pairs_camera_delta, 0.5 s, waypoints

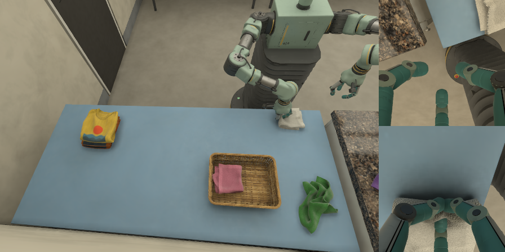R 516 -53 1161, 21 49 85, 55 -77 31, 4, tips 0 -2 145, 2 6 146, -19 9 144. L 751 -169 1011, 7 49 87, -99 12 1, 41, tips 0 29 147, 25 -14 147, -24 -14 147. Base. Camera 1835, -7 -49 -87

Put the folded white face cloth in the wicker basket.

R: position x=+3 y=-13 z=-28 rotation rx=-0.4 ry=+5.5 rz=-2.8 grip=+31 thumb thumb_x=+0 thumb_y=+27 thumb_z=-21 index index_x=-34 index_y=-25 index_z=-38 middle middle_x=+33 middle_y=-17 middle_z=-24 | L: position x=+0 y=+0 z=+0 grip=+1 thumb thumb_x=+0 thumb_y=-1 thumb_z=+0 index index_x=+0 index_y=+0 index_z=+0 middle middle_x=+0 middle_y=+0 middle_z=+0
